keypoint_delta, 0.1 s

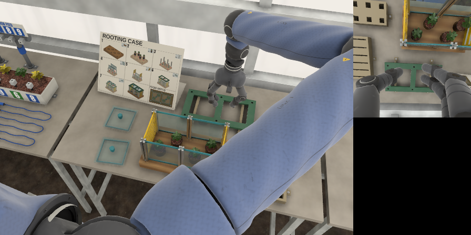R 183 883 763, -4 100 -1, -97 -3 25, 44, tips 0 -34 176, 15 33 178, -15 32 178. Base. Camera 1111, -1 79 61, 100 1 0

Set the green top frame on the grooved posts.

R501513549501500504510502502t500500500i500500500m500499500 B500500500
